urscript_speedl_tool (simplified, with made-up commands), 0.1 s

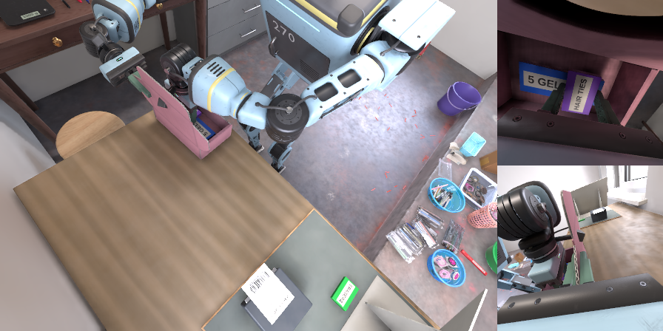R -203 537 479, 74 18 -64, -66 9 -74, 3. L -112 655 503, 0 100 -1, -74 0 67, 53. Base. Camera 1448, 13 89 44, 99 -15 0

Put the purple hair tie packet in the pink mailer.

right: speedl(in_tool([0.000, 0.000, 0.000, 0.00, 0.00, 0.00]), a=5)
right: rq_move(255)
left: speedl(in_tool([-0.001, 0.004, 0.004, 0.00, 0.00, 0.00]), a=5)
left: rq_move(91)
set_base([0.000, 0.000, 0.00])
